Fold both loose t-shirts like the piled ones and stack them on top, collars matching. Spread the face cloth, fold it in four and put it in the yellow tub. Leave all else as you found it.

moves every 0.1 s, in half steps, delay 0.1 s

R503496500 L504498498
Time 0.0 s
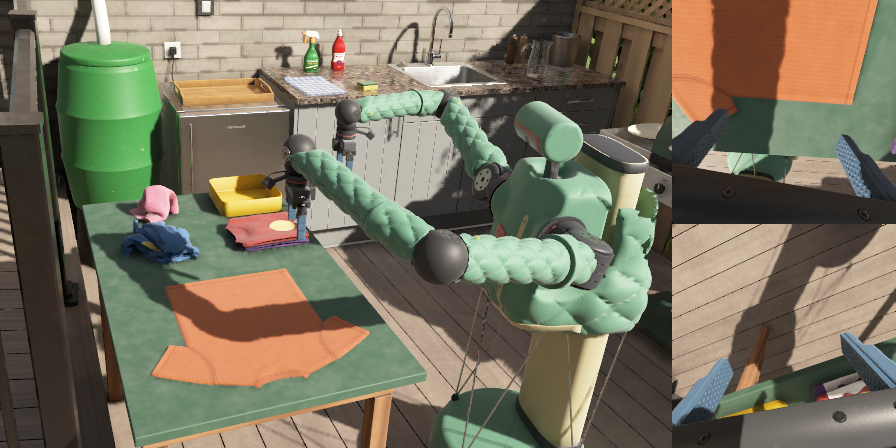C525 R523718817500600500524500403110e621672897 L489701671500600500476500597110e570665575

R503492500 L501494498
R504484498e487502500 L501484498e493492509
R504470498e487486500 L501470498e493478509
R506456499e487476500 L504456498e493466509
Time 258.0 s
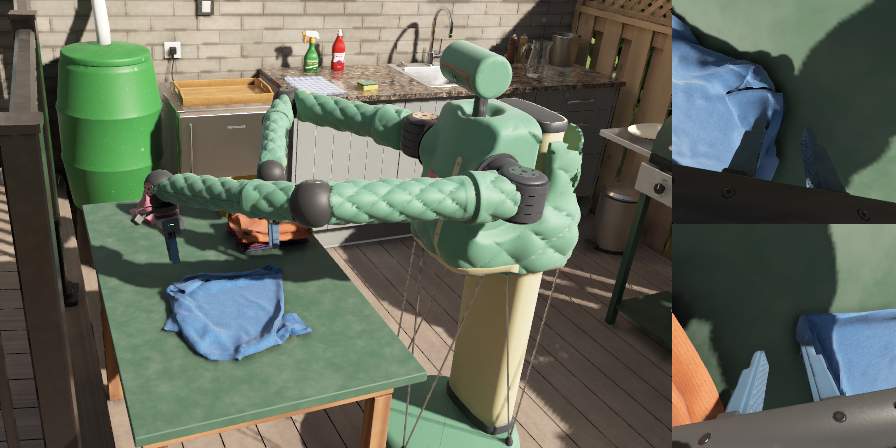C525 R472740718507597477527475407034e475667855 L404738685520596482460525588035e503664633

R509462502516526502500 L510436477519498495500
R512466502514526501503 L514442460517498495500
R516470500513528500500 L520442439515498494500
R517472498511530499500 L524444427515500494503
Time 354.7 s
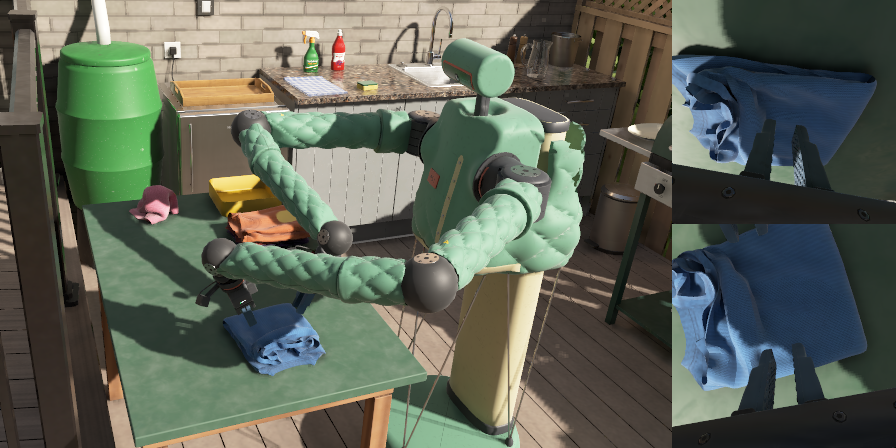C525 R493741633462592492459491591018e454656742 L465741618531592523459491591018e561665551

L496506515
R499502507 L498500509
hold
hold
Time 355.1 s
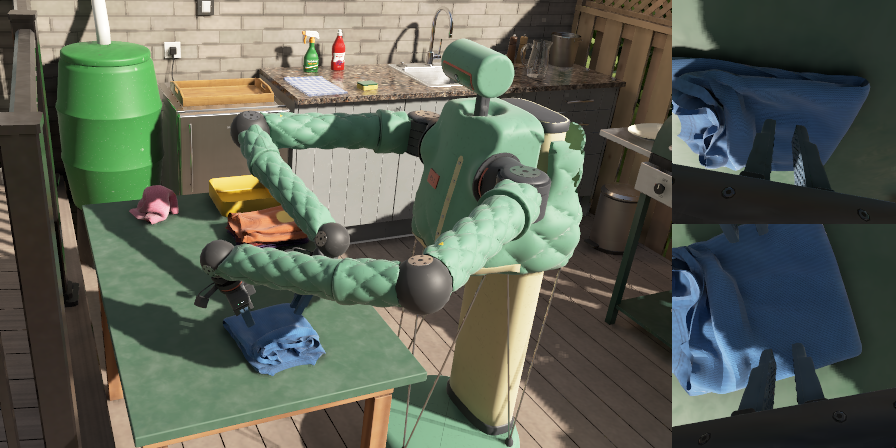C525 R492743636462592492459491591018e453658745 L464743621530592523459491591018e559667553

R502508497 L507508498
R505520491501500498497 L512520492500500500497
R508524481 L518526481
R512520472 L520520475498502499500
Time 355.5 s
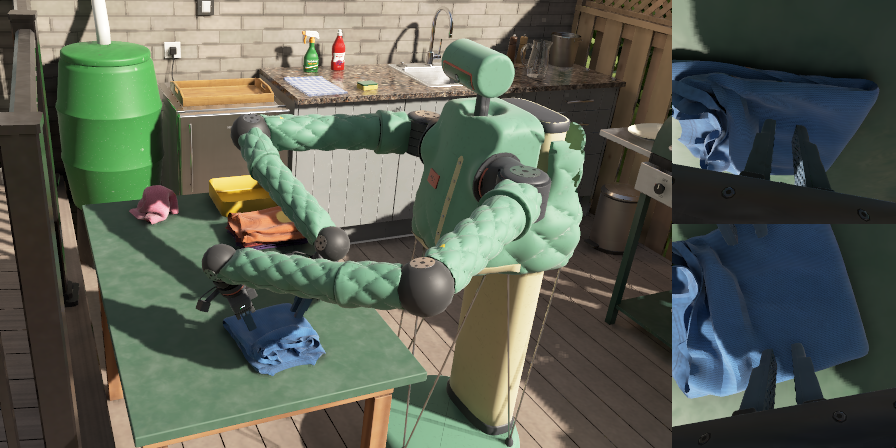C525 R492746634463592492459491591015e453660744 L465746619530592523459491591018e560668552

R519514464 L522512466
R521508461e513512454 L521506461
R522502456 L522502456
R522500456 L521502458
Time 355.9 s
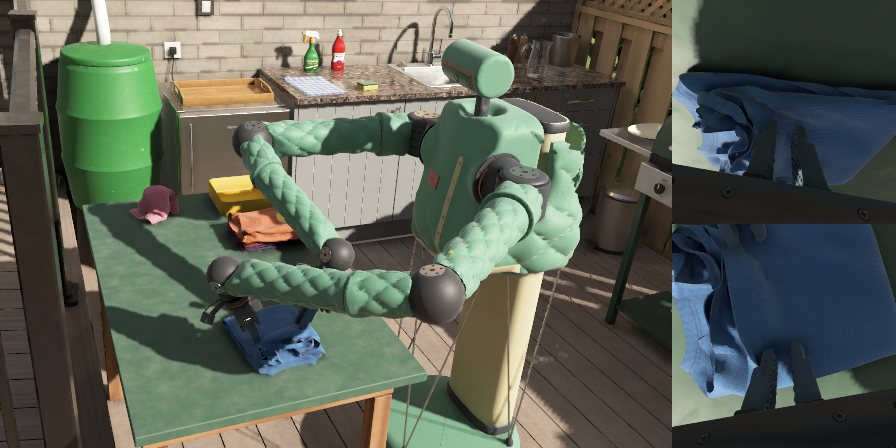C525 R496749626463592492459491591015e455662736 L470749611531592522460491591015e565670549

R521504458 L520502455
R521506458 L519506456
R521504458 L521504458
R522504456 L521504458
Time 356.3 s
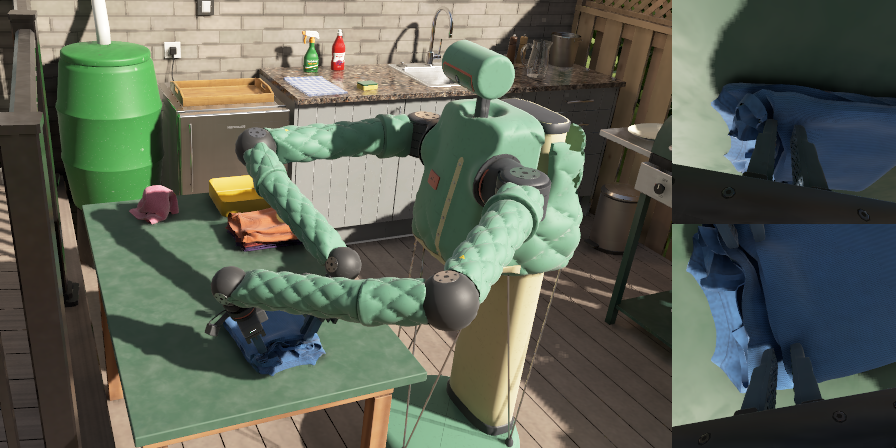C525 R500751617463593493459491591015e459664726 L474751602531592522460491591015e571670545

R520504455 L522504456e517504491
R523504455 L522504453e520502491
R522502456 L521502458e516504492
R519498459 L519496459
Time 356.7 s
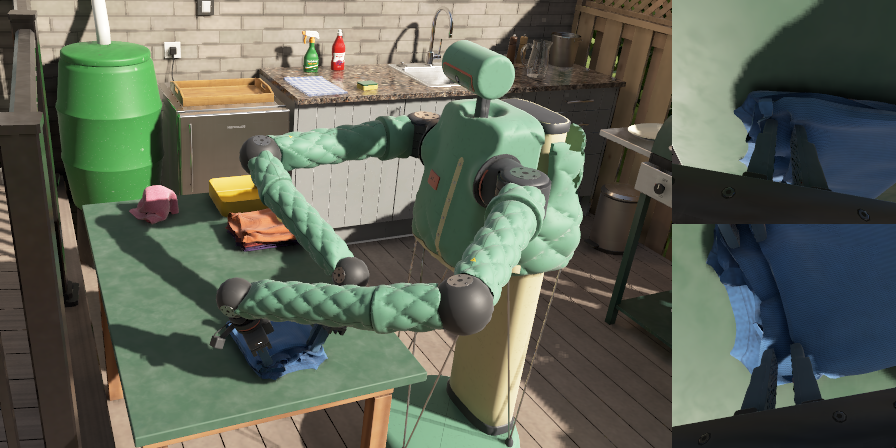C525 R504752607463593493459491591015e463666717 L478752592531592522460491591015e577670542

R519484464 L517484465502500501500
R514466470502500501500 L515466468
R511456483503500502500 L509456482504500501500
R503456500503500502500 L503456500504500501500
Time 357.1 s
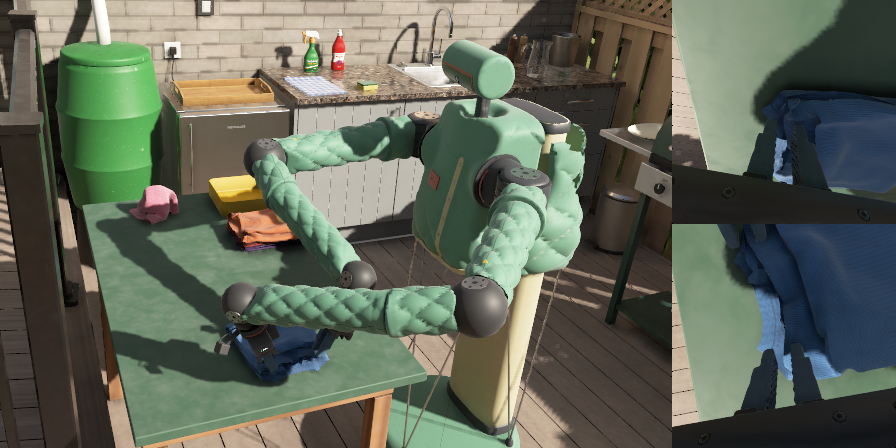C525 R508748600462592494459490591015e466666710 L481748585530592524460490591015e584669539

R494460513503500502500 L496460515
R489466524 L490466525502500501500
R490474528504500501500e494482511 L489472530503500502500
R492482527e496488512 L491480524
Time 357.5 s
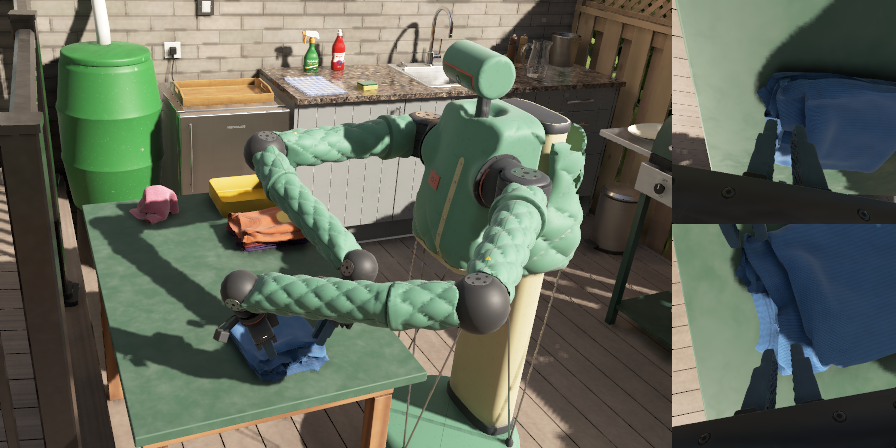C525 R506741602461592495459487590015e466661710 L480741588529592526460487591015e584667539

R497488513 L496488515e481502508
R499498507 L501498506501500498500e488512506
L499492502e488502506
hold
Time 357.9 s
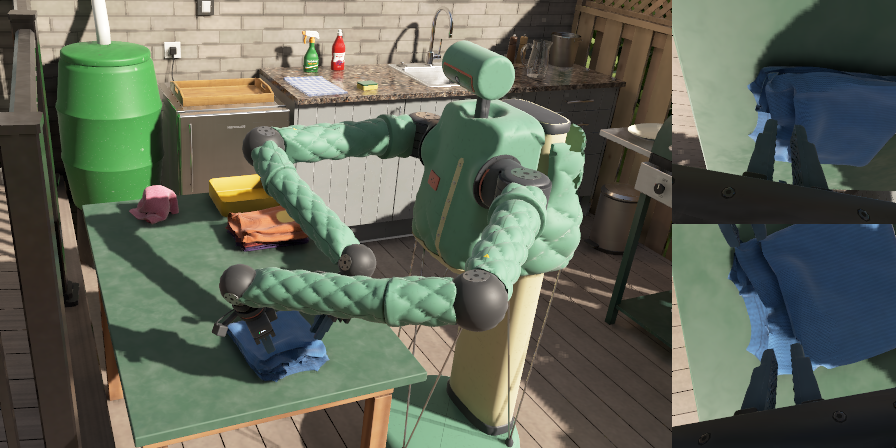C525 R505739604461592497459486590015e465658712 L479739590529592527460486590015e583666540

L502498504
hold
hold
R502496504
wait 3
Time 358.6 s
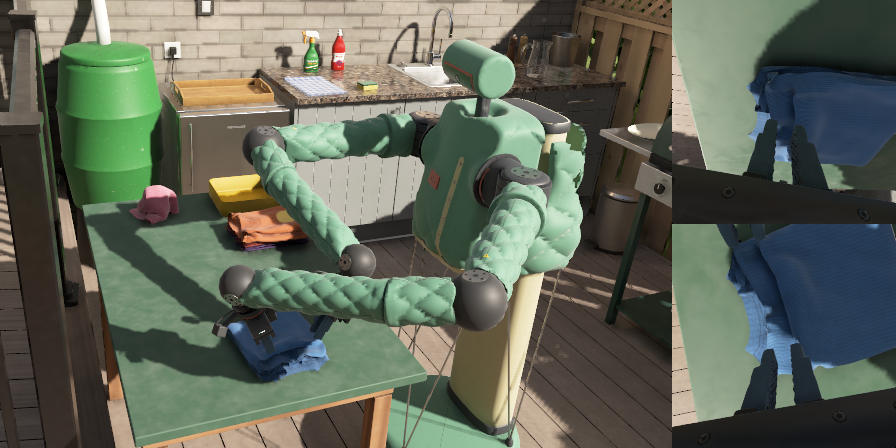C525 R505740605461592497459486590015e465658712 L479740590529592527460486590015e583666540

R495508496500500500516 L505508497502500501513
R492522491500500500535 L511522493502500501529
R490536490502502501500 L512536492502498501500
R493544492 L511544493503498502500
R497546498 L507546495
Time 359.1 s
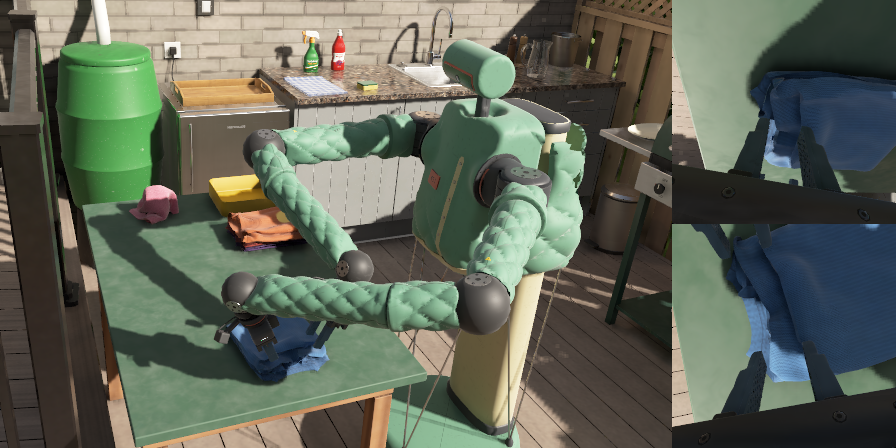C525 R504744603461592497460485590049e466661711 L481744589529592528459485590041e585668539

R499542502499500502500 L503540500
R500532503 L501532506
R502522504 L502524504
R503510502 L502510501
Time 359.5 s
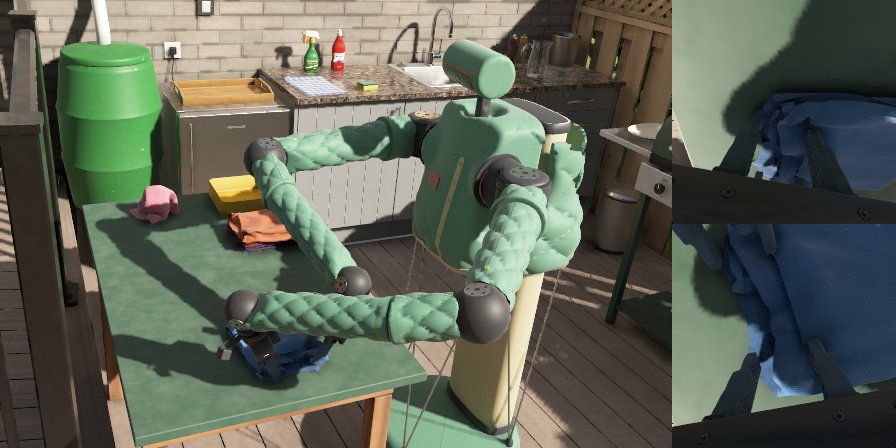C525 R503753602460592498460485590050e466666710 L481753588528591530459483590044e585673539

R502502501
hold
hold
R500500503498500499500 L500502503496502499500
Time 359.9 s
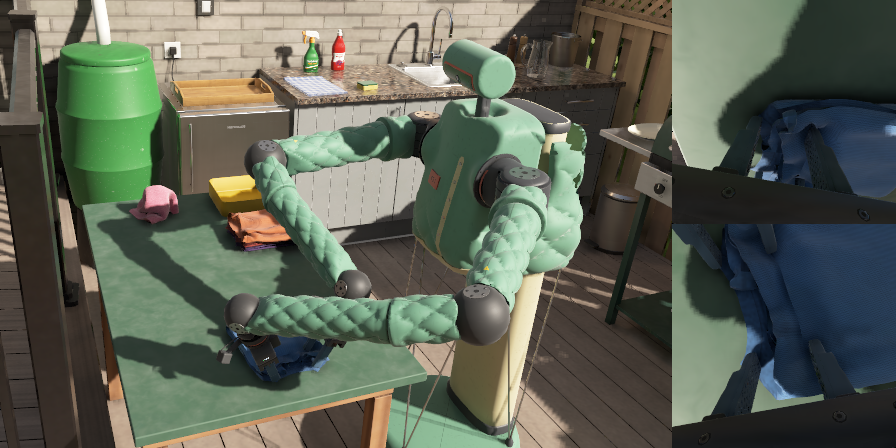C525 R503755602460592497460485590050e467667709 L481755588528591530459483590044e585673539

R500504503497498498500 L500504503494502498500
hold
R500502503498500499493 L500502503498500499495
R499502504502500501500 L499500504502500501500
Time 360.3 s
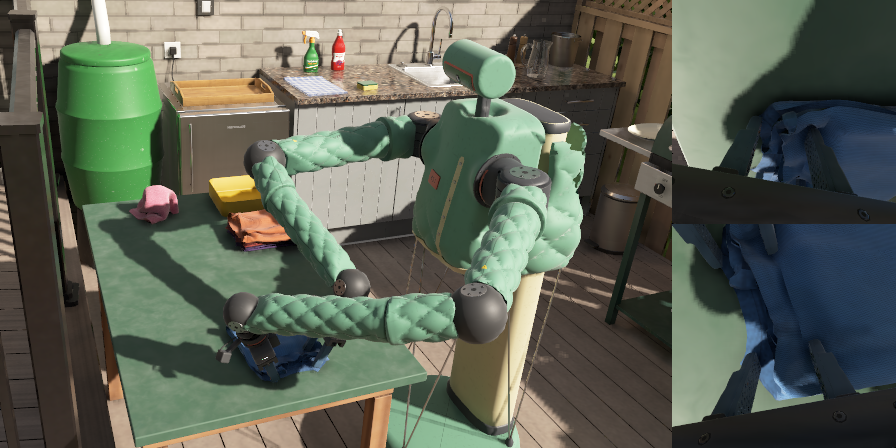C525 R503755602461592496459487590050e466668710 L481755588529592527460486590044e584673540

R498502509503500502490 L499500507503500502490
R497502510504500501494 L499500507503500502500
R497502510506500502490 L499500507503500502494
R497502510506500502500 L498500509504500501500
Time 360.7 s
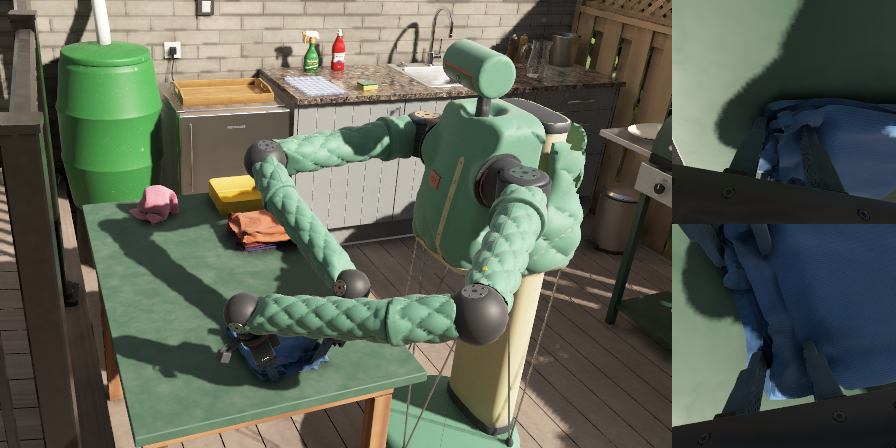C525 R503755603460592498459485590031e466667710 L481755588528592529460483590029e584674540

R497500510506500502494 L500500510506500502494
R497500510508500503500 L500500510508500503500e492508504
R497500510509500505494 L499500507508500503495
R498500512511500506500 L498502509509500505500
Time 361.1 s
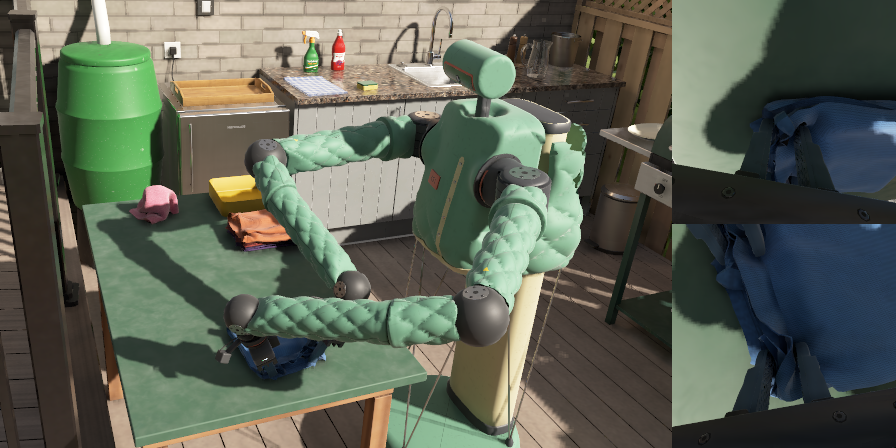C525 R502755605458591502460479589020e467666709 L480755590526591534461478589018e585674539

R497500510512500504493 L500500510511500506494
R497500510515500507500 L500502510513498506500
R498502509515500507500 L498500509513498506500
R499502507512500504500 L499500507509500505500
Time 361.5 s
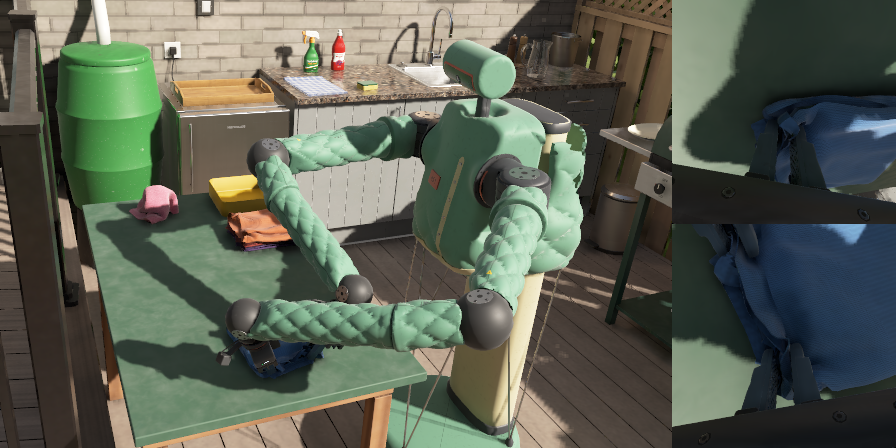C525 R502755606454588510461470587014e469665706 L480755591522588541461470587013e587676539

L501502506
R498502506502502501493 L501502506502500501493
R498502506500502500493 L501502506502500501494
R500502503500500500500 L500502503500500500500
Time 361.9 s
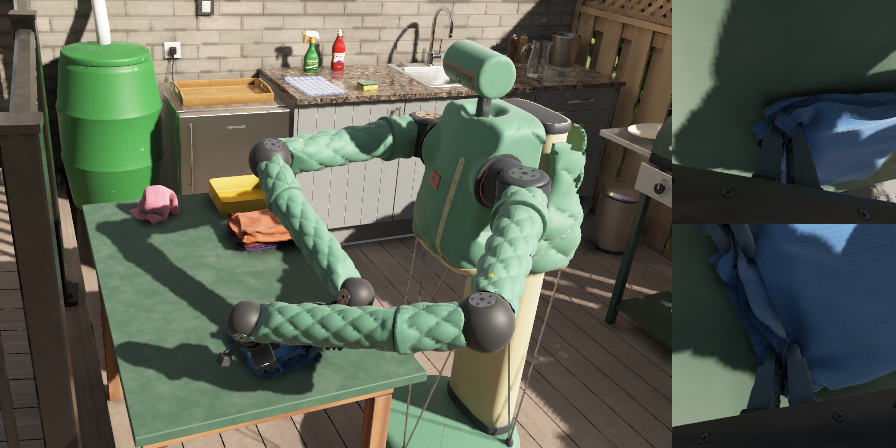C525 R501755607453587513462466586008e470664704 L480755591521588544462466586006e588677538

hold
hold
hold
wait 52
R502496504498500499500 L502494504
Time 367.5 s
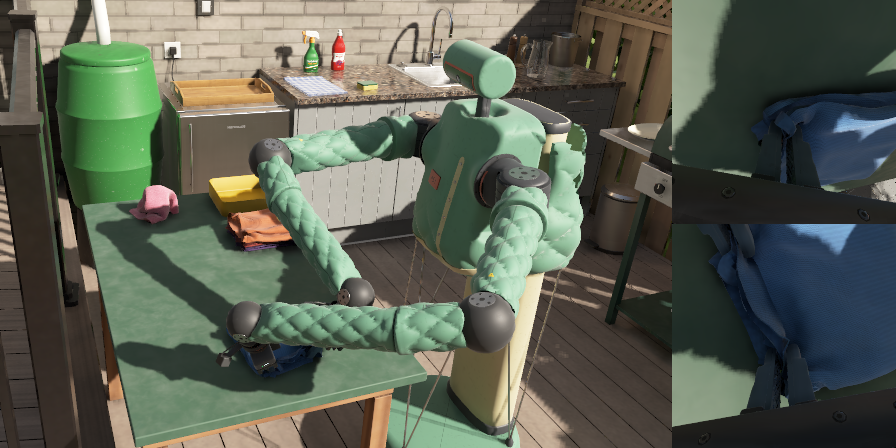C525 R501755607453587514461466586008e470664703 L479755591521587544462466586007e588677538

R501488506 L501486506498500499500
R499478507497500498500 L499476507497498498500
R501470506496500499500 L499468507
R501466506496500499500 L499464507496500499500
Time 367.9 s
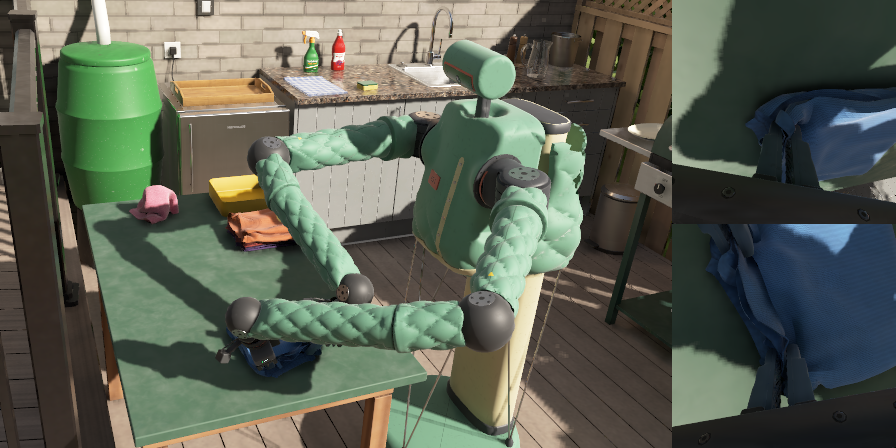C525 R501752607454588512461467586008e469663705 L479752592522588543461467586005e588676538

R501464506496500499500 L502464507496500499500
R499466507 L499466507
R499470504497500498500 L501470506497500498500
R500478503 L499476504
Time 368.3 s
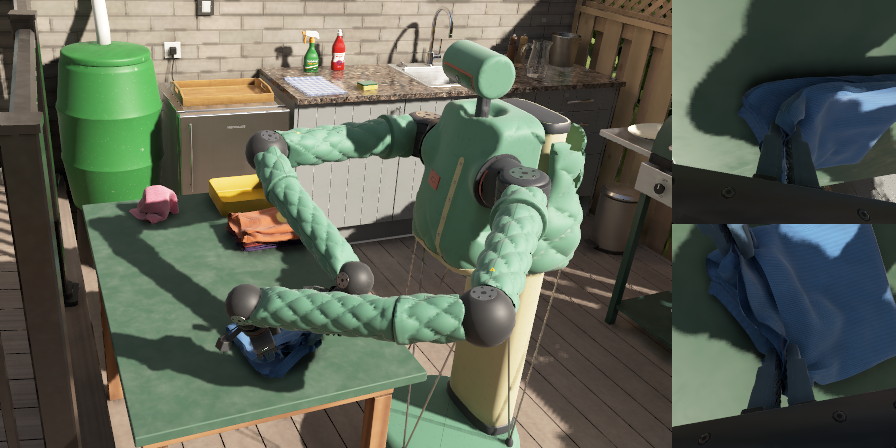C525 R501746608454588510461470587008e468659707 L479746593522588541461470587005e588673538

R502484504498500499500 L499484504
R502490504 L500490503
hold
hold
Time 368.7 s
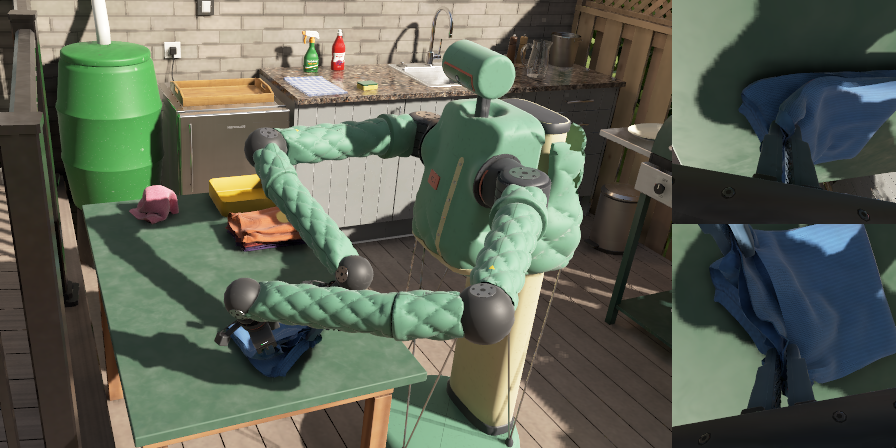C525 R501743608455589509461471587008e467658709 L479743593523589540461471587005e587672538

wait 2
R504508498497500500500 L496500515490500497500e470492512
R505518494496500499500 L491504524479500491500
R505526494494500498500 L489512527473500489500
R502530497 L492522519473500489500
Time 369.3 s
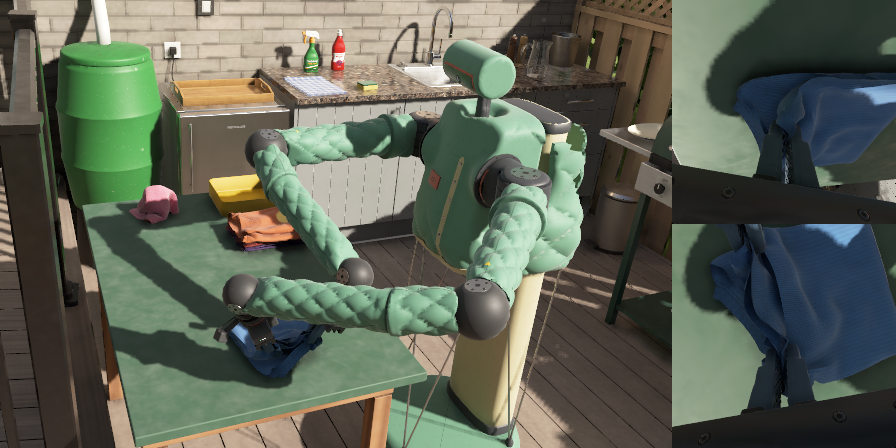C525 R501746607455589508461472588008e467659709 L478744595526590534460478589005e583669540

R504528498497500500500 L497528513476500491500
R504524498 L499532507481500492500
R503516500 L502530504487500494500
R502510501 L502522504491500495500
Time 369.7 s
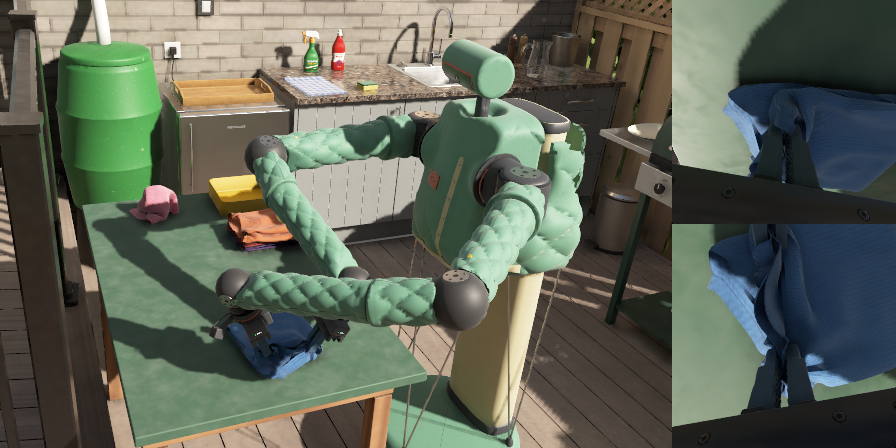C525 R502752606456589506460474588008e467663708 L477750597532593519459496591005e575669544

L500510503
hold
hold
hold
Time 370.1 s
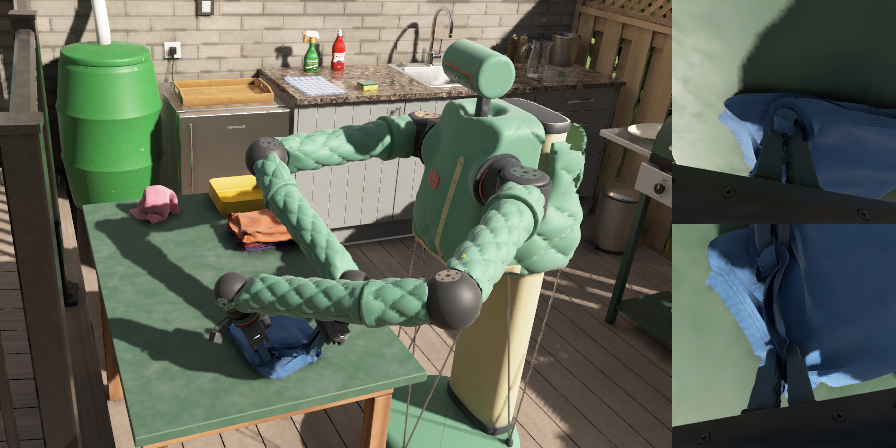C525 R502753606456589506460474588008e468664707 L477753598534593515459500591005e572669545

L504502498494500498513
L506502492488500496525
L507498491484500495500
L506494489484500495529
L507492491485500493500
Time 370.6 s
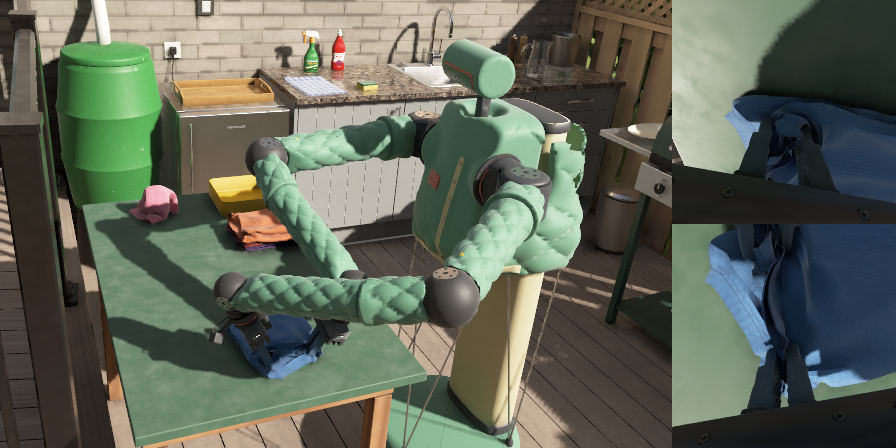C525 R502753606456589506460474588008e468664708 L477754596537593509459507591030e571668545

L507492488485500493512
L507494488e487490507
Re504504495 L506494489496500499512e491500505
L509496489e496506502
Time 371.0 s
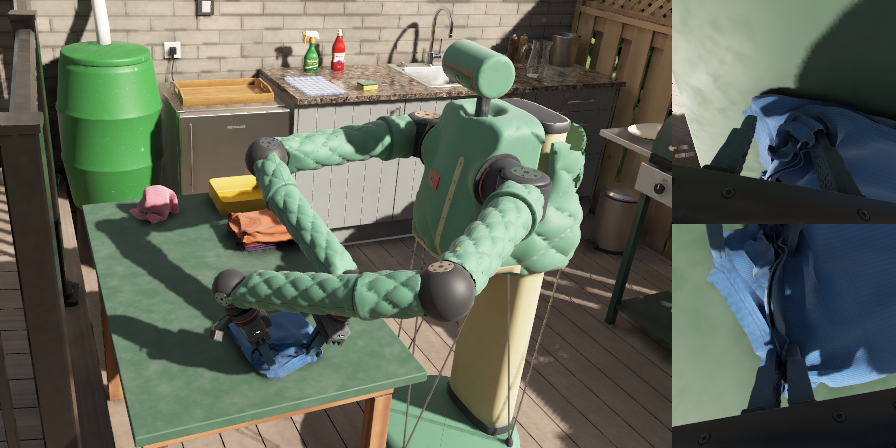C525 R502753606456589506460474588008e468665707 L479753593540592501460517590054e569665547

L507494491
L505500494
L501494498
hold
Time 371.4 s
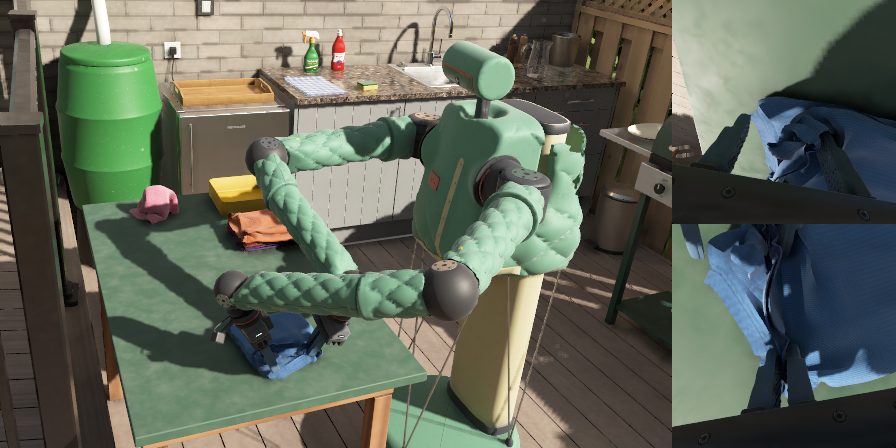C525 R502753606456589506460474588008e468664707 L480752591540591501459517590066e570665546

hold
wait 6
L500498503506500502497
L499498504512500504495
L499500504518500509500
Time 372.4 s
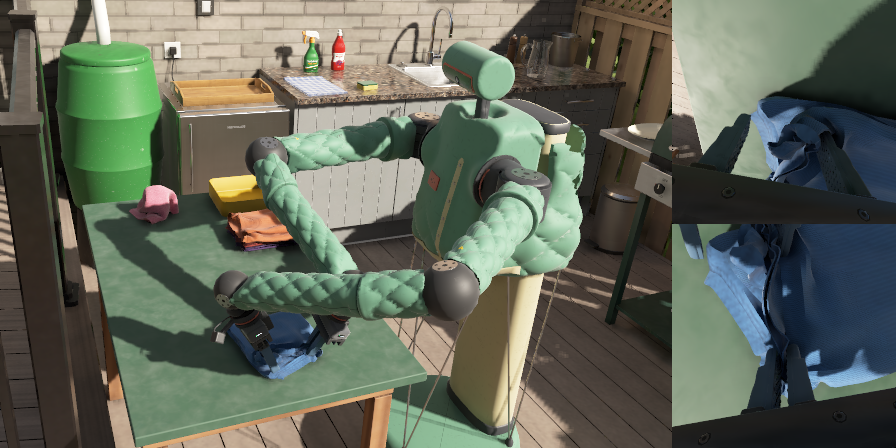C525 R502753606456589506460474588008e468664707 L480752591540592502459516590066e571665545

L501500506523500510497
L502502504525500510500
L499502504525500510500
L499504504521500509500
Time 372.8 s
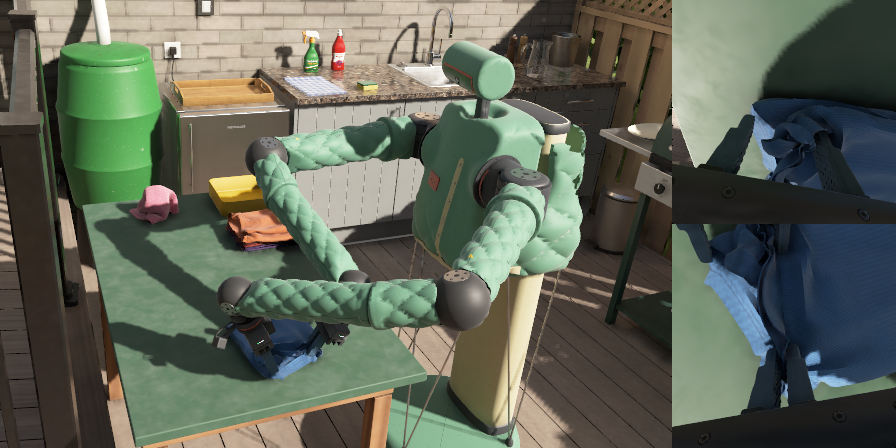C525 R502753606456589506460474588008e468664707 L480753592534593516459499591058e577669543

L500508503515500507497
L502506504
L500508503502500501500
hold
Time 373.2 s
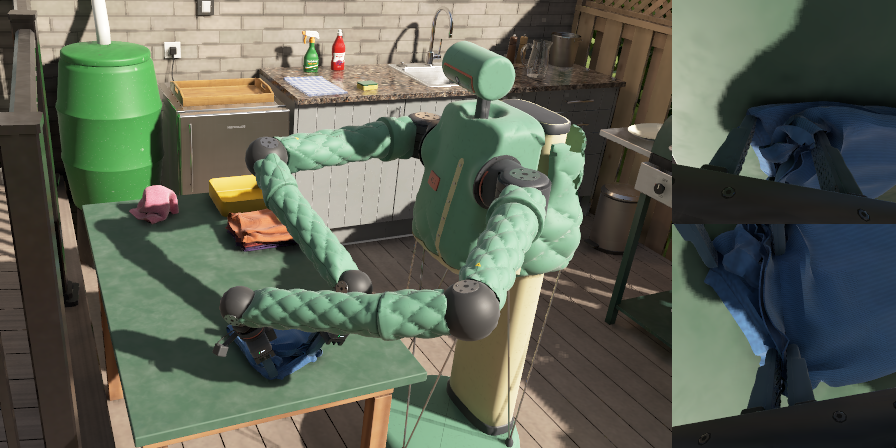C525 R502753606456589506460474588008e468664708 L479755592529592526459487590055e580672541

hold
hold
L503504502
L503504502502500501495
L503506505
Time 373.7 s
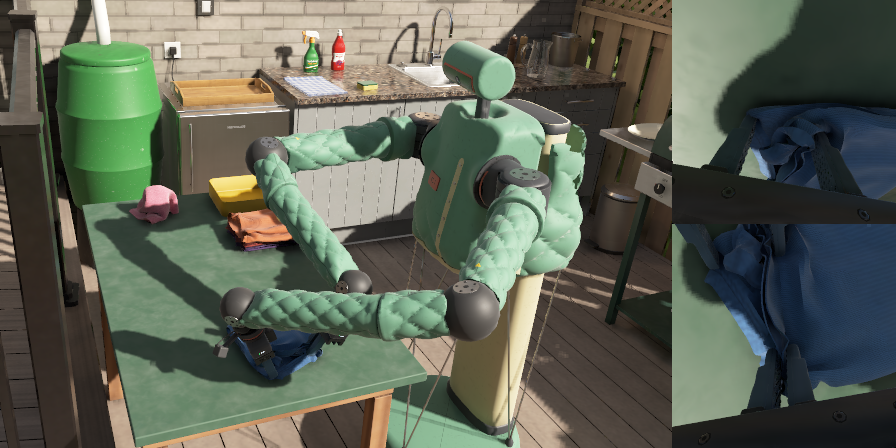C525 R502753606456589506460474588008e468664707 L479755592529592527459487590055e580673541

L502504507503500502494
L500504510503500502500
L500504510504500501494
L498504512504500501500
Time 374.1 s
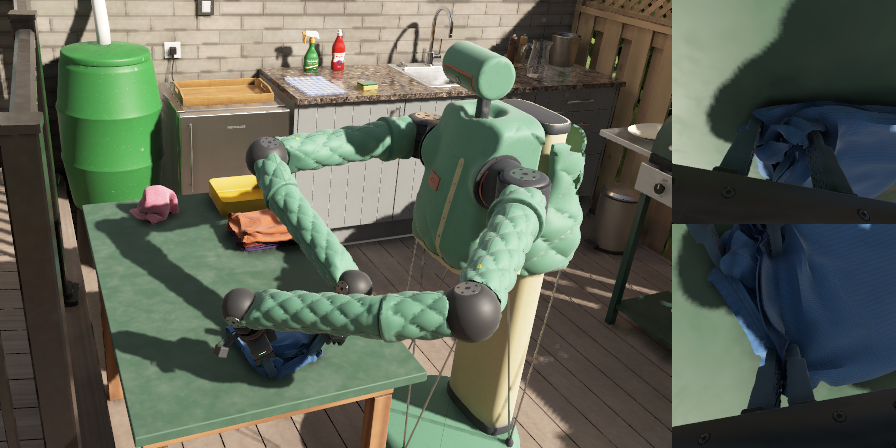C525 R502753606456589506460474588008e468664707 L479755593528592528460484590039e581673541

L500504510506500502493
L500504513508500503500
L500504510508500503494
L500504510508500503500
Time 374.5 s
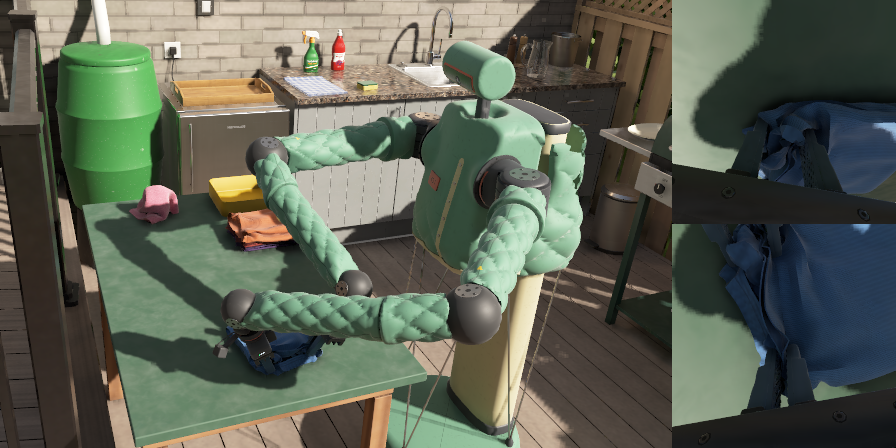C525 R502753606456589506460474588008e468664707 L478755594526591532460480589027e581674541

L500504510509500505493e498514503
L500504513511500506500e498516503
L500504513513500506492e504518501
L498504512513500506500
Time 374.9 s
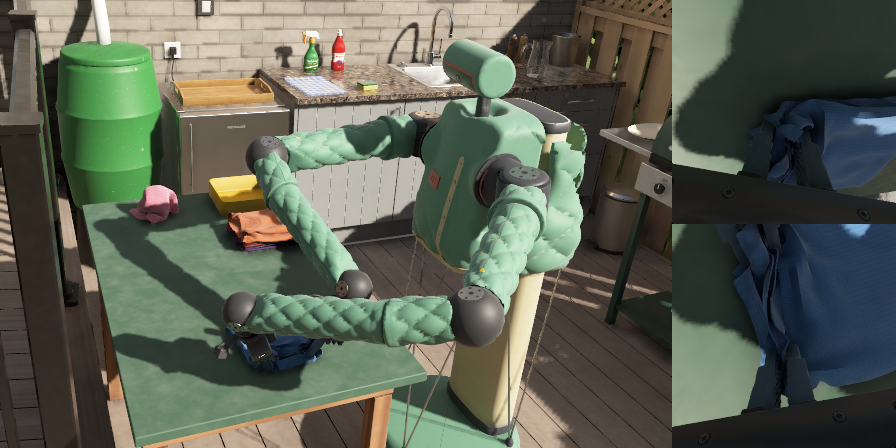C525 R502753606456589506460474588008e468664707 L478755596523589539461472588015e583675540

L500504510513500506492
L501504508509500505493
L503506505504498501495
L502506507500500500495
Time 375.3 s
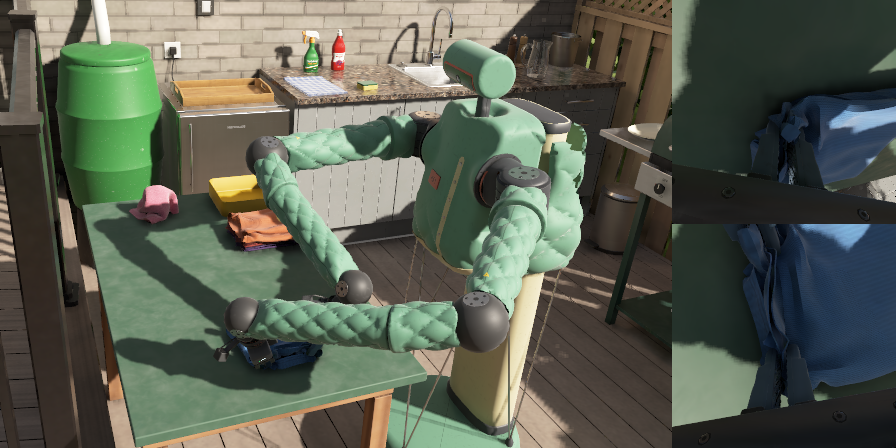C525 R502753606456589506460474588008e468664707 L477755596520587546462464585011e585678539

L502504504500500500495
hold
hold
hold
